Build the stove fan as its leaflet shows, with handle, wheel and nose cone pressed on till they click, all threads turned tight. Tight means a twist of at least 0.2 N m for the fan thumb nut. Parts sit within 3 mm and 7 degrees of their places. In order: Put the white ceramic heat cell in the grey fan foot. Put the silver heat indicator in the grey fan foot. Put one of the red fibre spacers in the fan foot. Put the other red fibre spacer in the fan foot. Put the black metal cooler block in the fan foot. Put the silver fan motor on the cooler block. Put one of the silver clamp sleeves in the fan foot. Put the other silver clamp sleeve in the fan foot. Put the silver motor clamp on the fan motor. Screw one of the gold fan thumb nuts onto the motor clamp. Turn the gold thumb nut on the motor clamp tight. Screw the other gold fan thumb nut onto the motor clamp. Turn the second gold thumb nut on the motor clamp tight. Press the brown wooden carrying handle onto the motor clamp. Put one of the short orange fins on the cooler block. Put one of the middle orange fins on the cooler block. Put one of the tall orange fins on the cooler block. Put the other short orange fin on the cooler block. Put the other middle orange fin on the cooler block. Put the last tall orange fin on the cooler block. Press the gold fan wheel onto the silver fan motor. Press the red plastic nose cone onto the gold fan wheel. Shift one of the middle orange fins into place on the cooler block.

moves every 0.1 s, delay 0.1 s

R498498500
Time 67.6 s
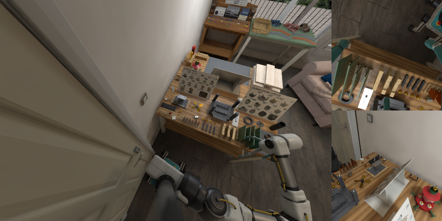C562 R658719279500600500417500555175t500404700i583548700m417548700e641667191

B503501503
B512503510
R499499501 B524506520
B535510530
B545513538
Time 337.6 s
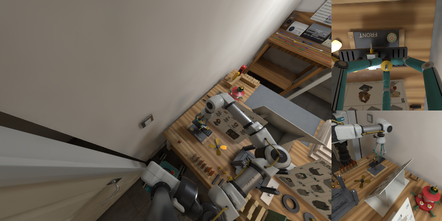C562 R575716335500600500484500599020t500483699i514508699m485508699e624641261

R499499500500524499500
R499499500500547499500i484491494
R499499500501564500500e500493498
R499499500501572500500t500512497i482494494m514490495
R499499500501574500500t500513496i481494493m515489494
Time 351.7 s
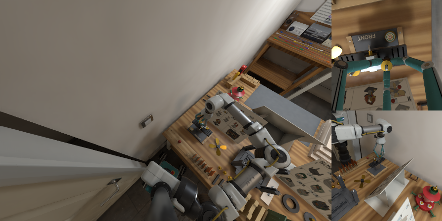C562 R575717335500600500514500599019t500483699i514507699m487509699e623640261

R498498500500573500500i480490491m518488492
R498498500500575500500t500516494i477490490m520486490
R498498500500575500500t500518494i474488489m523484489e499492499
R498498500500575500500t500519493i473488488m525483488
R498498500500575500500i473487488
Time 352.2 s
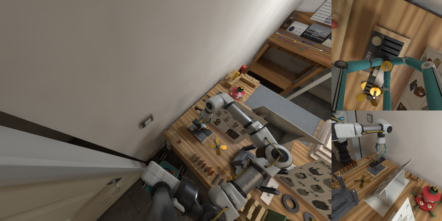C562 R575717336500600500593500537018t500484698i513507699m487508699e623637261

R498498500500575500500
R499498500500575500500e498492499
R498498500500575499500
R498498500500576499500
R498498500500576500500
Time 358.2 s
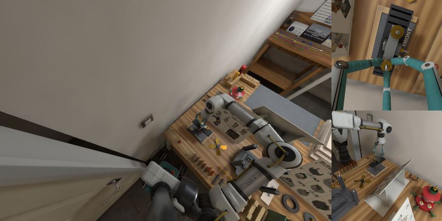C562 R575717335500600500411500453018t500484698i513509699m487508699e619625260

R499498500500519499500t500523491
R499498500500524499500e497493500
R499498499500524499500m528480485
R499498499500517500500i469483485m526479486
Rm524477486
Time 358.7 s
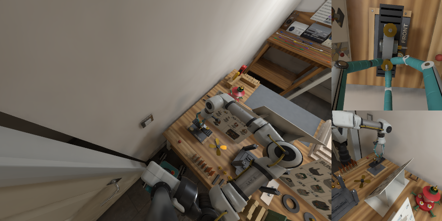C562 R576717335500600500402500478018t500485698i515506699m490511699e618623260

Ri467486485m523476487
hold
Ri466487485m522475487
hold
R499498498500501500500i466488485m521474487
R499498498500503500500
R499498498500508500500i465488485m521473487
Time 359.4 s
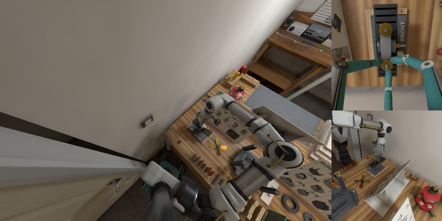C562 R576717335500600500401500484018t500484698i515506699m490511699e618623260

R499498499500515500500
R499498499500516499500i465489484m520471486
R499498499500512499500
Rt501523491i464492484m518469486
R499498498500503500500
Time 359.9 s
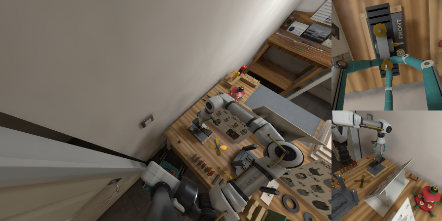C562 R576717335500600500400500499018t500484698i516505699m491511699e618622260

Rt501523491i463493484m517467486
hold
Rt501523492i463494485m517465486
R499498499500503500500t501524491i462494484m517465485
R499498499500511500500t501524491i461494484m518464485
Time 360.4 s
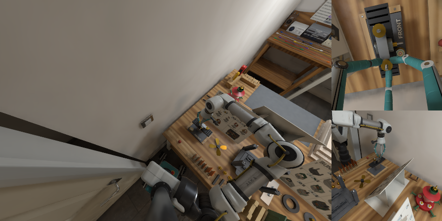C562 R576717335500600500400500500018t500484698i515505699m491511699e618622260

R499498499500520500500t501525491i461495484m518463484
R499498499500525500500
R499498499500525500500t501525490
R499498499500518500500t501525490
R499498498500511500500t501525490
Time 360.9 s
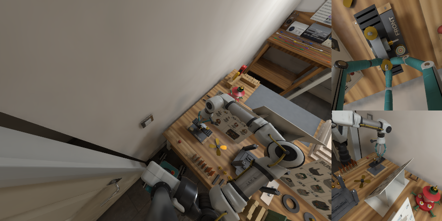C562 R576717335500600500404500527018t500484698i514506699m491511699e617620260

Rt501525491i461494484
Rt501525491
R500498500t501526490i463495484
Rt501526490i468497486m521463483
Rt501513496i484497494m514483493
Rt500499500i500499500m500500501
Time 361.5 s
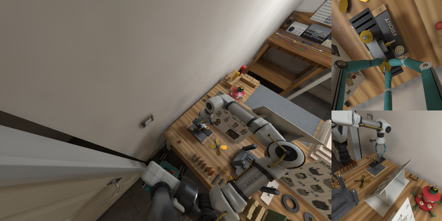C562 R575717335500600500405500531017t500484698i510505698m488512699e618620260

Ri501500500m499500500
Rt500498500i500501500m498499500
Rt500498500i499501499m497499499
R499499501t500497500i499501499m496499500
Rt500495501i505505500m493500500
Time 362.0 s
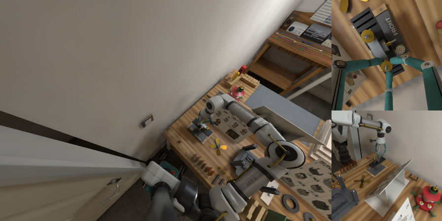C562 R576717335500600500405500531024t500481698i515506699m486513699e617620260

Rt500497501i505506500m494499500
Ri506506500m496499500
Ri502502500
R498497499
R498494499t500499500i499499500
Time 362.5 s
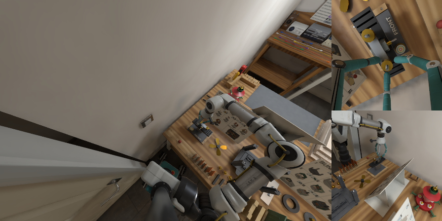C562 R576717336500600500405500531034t500477699i521513699m480512699e617620260

R498490499
R499486500
R499484500
R499482500
R498484499
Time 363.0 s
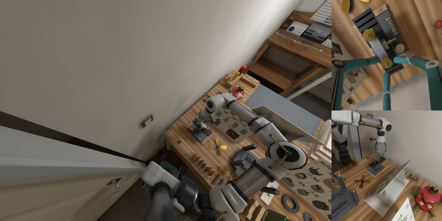C562 R576713336500600500405500531034t500476700i520512699m480512699e617618259

hold
hold
hold
hold
hold
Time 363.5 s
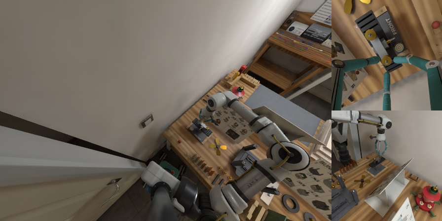C562 R576709335500600500405500531034t500476700i520512699m480512699e617617259

R499498500
hold
Re499501499
hold
Re501506499
Re502508499
R498498499e503511499
Re503512499
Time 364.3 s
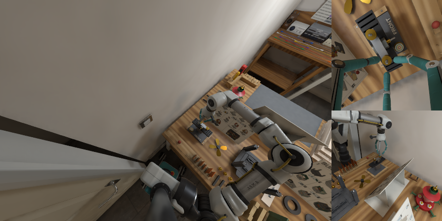C562 R574705333500600500405500531034t500476700i520512699m480512699e615614256

Re503513499
Re503514499
Re503515499
R499498500e504516499
Re504516499
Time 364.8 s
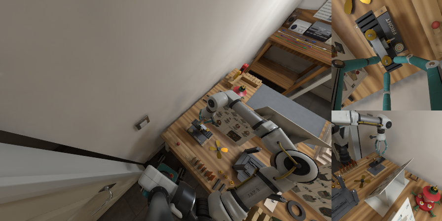C562 R570697327500600500405500531034t500476700i520512699m480512699e612612249

R499497499e504517500
Re504518500
Re505520501
Re505520502
Re505519502
